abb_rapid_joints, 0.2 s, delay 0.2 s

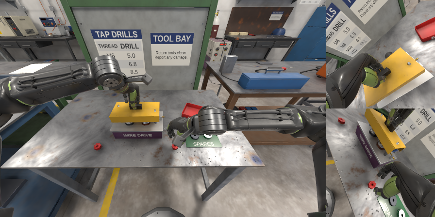R joints 94 43 -93 133 60 -67 61, 388 -56 909, 0 1 -100, 82 58 1, 35, tips 15 22 124, 24 72 125, 6 72 125, -10 40 66, -21 39 60. L joints 105 42 -88 111 71 -82 66, 502 126 1008, 0 0 -100, -100 8 0, 11, tips 15 -32 124, 21 -58 126, 3 -57 125, -13 -56 122, -28 -54 109. Torso joints 340. Base. Head 0 40. Camera 108 0 1319, 76 0 -64, 0 -100 0
T_ROB_R: MoveAbsJ [93.7,43.3,-92.7,132.7,59.6,-67.4,61.3], vmax, fine, tool0;
T_ROB_R: g_MoveTo 34.9;
T_ROB_R: Set_thumb [15.2,22.0,124.5];
T_ROB_R: Set_index [23.7,71.9,124.9];
T_ROB_R: Set_middle [6.1,71.8,125.3];
T_ROB_R: Set_ring [-9.9,40.1,66.3];
T_ROB_R: Set_little [-21.3,39.1,59.8];
T_ROB_L: MoveAbsJ [104.6,41.8,-87.6,111.3,70.8,-81.8,66.4], vmax, fine, tool0;
T_ROB_L: g_MoveTo 10.7;
T_ROB_L: Set_thumb [15.2,-32.1,124.3];
T_ROB_L: Set_index [20.6,-58.3,125.5];
T_ROB_L: Set_middle [3.4,-57.2,125.3];
T_ROB_L: Set_ring [-12.7,-55.9,121.7];
T_ROB_L: Set_little [-27.9,-54.4,109.3];
Set_torso [340.5];
Set_base [0.0,0.0,0.0];
Set_head [0.0,40.0];

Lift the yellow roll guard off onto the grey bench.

T_ROB_R: MoveAbsJ [93.7,43.3,-92.7,132.8,59.5,-67.4,61.4], vmax, fine, tool0;
T_ROB_R: Set_thumb [15.3,21.7,124.5];
T_ROB_R: Set_index [23.7,72.0,124.5];
T_ROB_R: Set_middle [6.1,71.6,125.5];
T_ROB_R: Set_ring [-9.8,40.2,66.9];
T_ROB_R: Set_little [-20.6,39.2,59.8];
T_ROB_L: MoveAbsJ [109.2,41.9,-85.8,107.9,76.1,-84.2,62.4], vmax, fine, tool0;
T_ROB_L: g_MoveTo 0.0;
T_ROB_L: Set_thumb [17.0,-53.2,117.2];
T_ROB_L: Set_index [20.1,-46.7,121.3];
T_ROB_L: Set_middle [4.0,-50.1,122.2];
T_ROB_L: Set_ring [-12.3,-52.5,120.6];
T_ROB_L: Set_little [-27.8,-55.1,109.3];
Set_base [0.1,0.0,0.0];
